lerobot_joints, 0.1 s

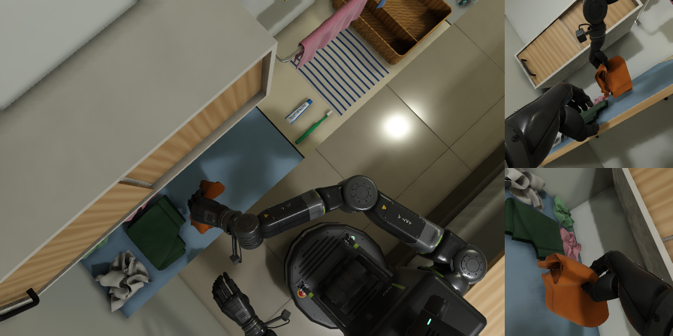R joints 101 -8 -83 59 43 -61 28, 668 158 166, 44 -17 -88, 72 65 23, 2, tips 18 41 123, 21 59 126, 4 57 125, -13 52 122, -28 54 109. L joints -8 13 21 140 40 -41 -13, 446 281 83, 75 -13 -65, -64 7 -76, 34, tips 14 -22 124, 21 -71 125, 4 -71 126, -13 -72 121, -28 -74 109. Torso joints 185. Base. Camera 551 65 1179, 8 -9 -99, -71 -70 0
{"right_j1.pos": 100.8, "right_j2.pos": -8.1, "right_j3.pos": -83.3, "right_j4.pos": 58.7, "right_j5.pos": 42.9, "right_j6.pos": -61.4, "right_j7.pos": 28.4, "right_grip.pos": 2, "right_thumb_x.pos": 17.6, "right_thumb_y.pos": 41.2, "right_thumb_z.pos": 122.8, "right_index_x.pos": 20.7, "right_index_y.pos": 59.3, "right_index_z.pos": 125.9, "right_middle_x.pos": 3.6, "right_middle_y.pos": 57.2, "right_middle_z.pos": 125.2, "right_ring_x.pos": -12.8, "right_ring_y.pos": 52.4, "right_ring_z.pos": 122.0, "right_little_x.pos": -27.5, "right_little_y.pos": 54.0, "right_little_z.pos": 109.1, "left_j1.pos": -8.0, "left_j2.pos": 12.6, "left_j3.pos": 21.0, "left_j4.pos": 140.5, "left_j5.pos": 40.5, "left_j6.pos": -41.0, "left_j7.pos": -13.3, "left_grip.pos": 36, "left_thumb_x.pos": 14.4, "left_thumb_y.pos": -22.3, "left_thumb_z.pos": 124.3, "left_index_x.pos": 21.1, "left_index_y.pos": -71.5, "left_index_z.pos": 125.3, "left_middle_x.pos": 3.6, "left_middle_y.pos": -71.5, "left_middle_z.pos": 125.6, "left_ring_x.pos": -13.0, "left_ring_y.pos": -71.9, "left_ring_z.pos": 121.3, "left_little_x.pos": -27.7, "left_little_y.pos": -74.0, "left_little_z.pos": 109.0, "t1.pos": 184.8, "forward.pos": 0.0, "left.pos": 0.0, "turn_left.pos": 0.0}

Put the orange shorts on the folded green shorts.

{"right_j1.pos": 100.7, "right_j2.pos": -7.2, "right_j3.pos": -83.2, "right_j4.pos": 60.1, "right_j5.pos": 42.8, "right_j6.pos": -61.9, "right_j7.pos": 28.7, "right_grip.pos": 0, "right_thumb_x.pos": 18.6, "right_thumb_y.pos": 67.2, "right_thumb_z.pos": 109.8, "right_index_x.pos": 19.9, "right_index_y.pos": 40.7, "right_index_z.pos": 118.6, "right_middle_x.pos": 4.3, "right_middle_y.pos": 48.6, "right_middle_z.pos": 121.3, "right_ring_x.pos": -12.7, "right_ring_y.pos": 52.1, "right_ring_z.pos": 121.7, "right_little_x.pos": -27.5, "right_little_y.pos": 54.0, "right_little_z.pos": 109.1, "left_j1.pos": -8.0, "left_j2.pos": 12.6, "left_j3.pos": 21.0, "left_j4.pos": 140.4, "left_j5.pos": 40.5, "left_j6.pos": -41.0, "left_j7.pos": -13.3, "left_grip.pos": 35, "left_thumb_x.pos": 14.7, "left_thumb_y.pos": -22.7, "left_thumb_z.pos": 124.3, "left_index_x.pos": 21.0, "left_index_y.pos": -70.7, "left_index_z.pos": 125.2, "left_middle_x.pos": 3.7, "left_middle_y.pos": -70.7, "left_middle_z.pos": 125.5, "left_ring_x.pos": -13.0, "left_ring_y.pos": -72.0, "left_ring_z.pos": 121.2, "left_little_x.pos": -27.7, "left_little_y.pos": -73.4, "left_little_z.pos": 109.0, "t1.pos": 184.9, "forward.pos": 2.1, "left.pos": 2.0, "turn_left.pos": 0.1}
